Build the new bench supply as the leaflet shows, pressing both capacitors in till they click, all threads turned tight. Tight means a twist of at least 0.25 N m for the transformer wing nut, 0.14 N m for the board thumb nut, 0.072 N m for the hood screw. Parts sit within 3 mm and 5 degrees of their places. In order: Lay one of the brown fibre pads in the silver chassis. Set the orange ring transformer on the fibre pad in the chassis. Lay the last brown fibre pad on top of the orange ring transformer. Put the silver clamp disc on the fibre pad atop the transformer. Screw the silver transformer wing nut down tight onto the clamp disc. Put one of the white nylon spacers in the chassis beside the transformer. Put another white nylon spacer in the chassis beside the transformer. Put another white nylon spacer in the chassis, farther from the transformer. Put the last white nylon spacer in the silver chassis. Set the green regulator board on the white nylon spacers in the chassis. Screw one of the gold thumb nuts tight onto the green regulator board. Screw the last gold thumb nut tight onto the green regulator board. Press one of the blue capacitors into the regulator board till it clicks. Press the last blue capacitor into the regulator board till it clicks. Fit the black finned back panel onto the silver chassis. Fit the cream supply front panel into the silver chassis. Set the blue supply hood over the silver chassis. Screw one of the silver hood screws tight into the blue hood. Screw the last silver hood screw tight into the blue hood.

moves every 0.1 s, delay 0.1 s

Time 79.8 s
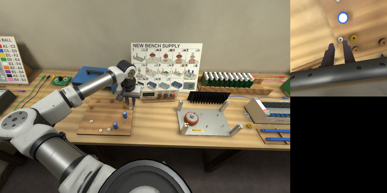C548 R483638358500600500401500513022e423577290 E500548

R500504500
hold
hold
R500506500
R500512500
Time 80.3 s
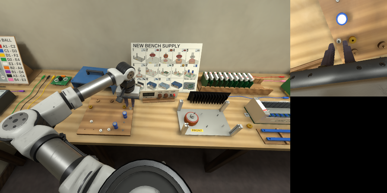C548 R483640358499600500401499512022e423578290 E500548

R500516500
R500515500
R500512500
R500509500
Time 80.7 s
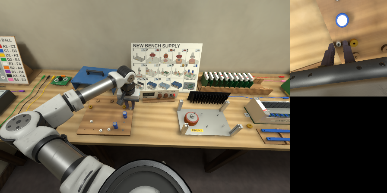C548 R483645358499600500401499512022e423581290 E500548

hold
hold
R500500500
R500500500500500500478
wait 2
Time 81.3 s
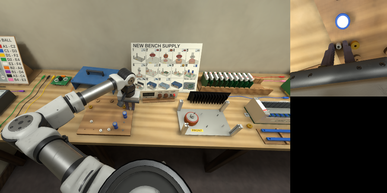C548 R483647358499600500401499512022e423582290 E500548

hold
hold
hold
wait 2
R500495500
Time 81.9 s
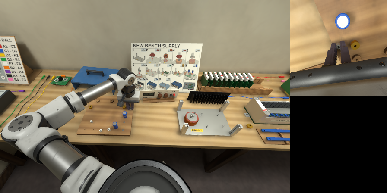C548 R483647358499600500401499512011e423582290 E500548

R501489500
R508478499500499500500
R519470498500498500500e505488510
R534467496500497500500e510488518
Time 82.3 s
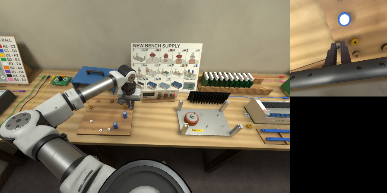C548 R485641358499600500401499511011e423579290 E500548

R545470495500496500500
R554475494500497500500
R557481494500497500500
R557484494500497500500
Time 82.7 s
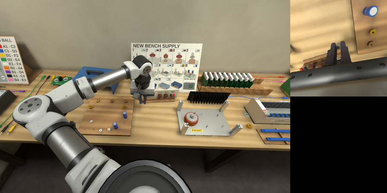C548 R503630356499600501400499507011e429574300 E500548

R558486494500497499500
R558488494500497499500
R559490494500497500500
R559493494500497500500
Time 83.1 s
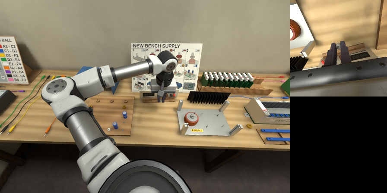C548 R527625353499600501400499502011e442570314 E500548

R560494494500497500500e545497531
R560497494500497499500e546501528
R560500493500497499500
R559505493500497500500
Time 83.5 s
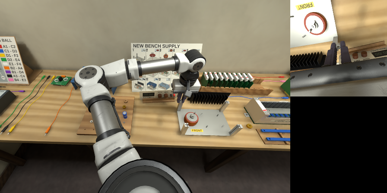C548 R551623351499600501400499498011e461568327 E500548

R558509494500497500500
R555518494500497499500
R549526495500497499500
R535532496500497499500
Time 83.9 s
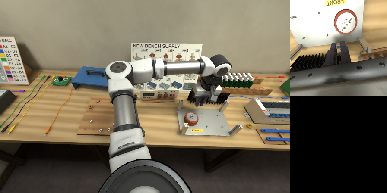C548 R574628348499600500400499494011e482569335 E500548

R521533498501497500500
R508525499
R502514500
hold
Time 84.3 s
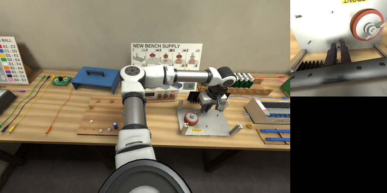C548 R582639347499600501400499490011e492575337 E500548

hold
R500500500
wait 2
R499502500
R499505500499500500500
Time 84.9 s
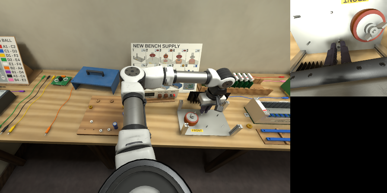C548 R581640347499600501400499490011e491576337 E500548

R499508500
R500510500
R500512500
R500514499
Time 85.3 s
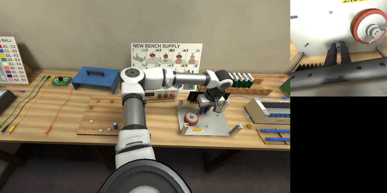C548 R581644347499600500400499490011e491578337 E500548

R500514500
R500512500
hold
hold
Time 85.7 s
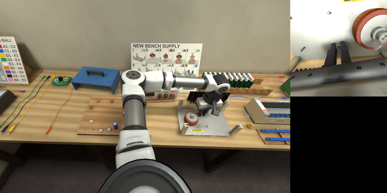C548 R581648347499600500400499490011e492580337 E500548

hold
R500500500500500500510
R500500500500500500509
hold
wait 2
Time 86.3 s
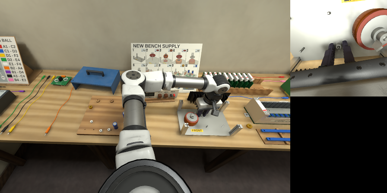C548 R581648347499600500400499491020e492580337 E500548

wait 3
R500492500
R499483500500498500500
R497469500500492500500
R493460500500484500500e492484499
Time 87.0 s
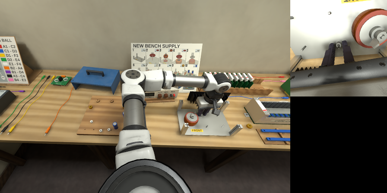C548 R581645347499600500401499490020e491578337 E500548

R483454499500480500500
R472455498500479500503
R461462497500479500500
R454470497500479500500
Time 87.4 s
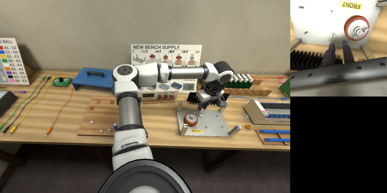C548 R575630347499600501406500466020e484572336 E500548

R448479496500479500500
R445485496500479500500
R444491496499479500500
R444496496499480500500
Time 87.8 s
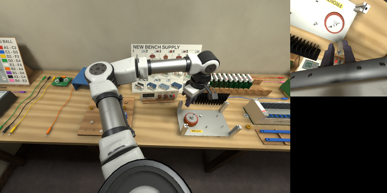C548 R555620345500600501420500440023e465567329 E500548

R444499496499480500500
R443502496500479501500
R443504496500479501500
R443506496500479501500
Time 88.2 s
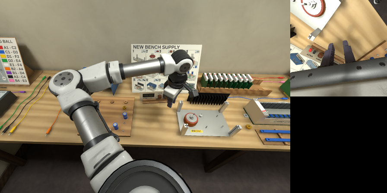C548 R532619344500600500441500419023e445566316 E500548

R444507496500479500500
R444508496500479500500
R444509496499480500500e469510455
R444510496499480500500
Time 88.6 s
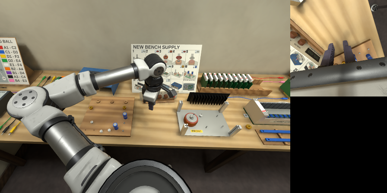C548 R509622342500600501467501406023e429567299 E500548

R445511496500479501500
R445511496500479501500
R445512496500479501500
R444513496500479500500
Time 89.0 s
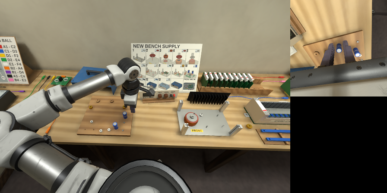C548 R487625341500600500495500400023e419570280 E500548

R444513496500479500500
R445513496500479500500
R445514496500479501500
R445514496500480501500
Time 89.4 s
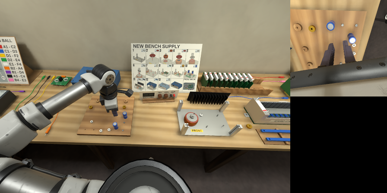C548 R464630339500600500525500403023e414572263 E500548

R445514496500480500500
R447513497500479500500e498511477
R455513497500479500500e499510483
R465512498500481501500
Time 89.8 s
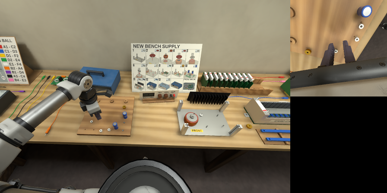C548 R440636338500600500555500416023e412576250 E500548

R480510499500488501500
R493507500
R500504500500499500500
R500502500
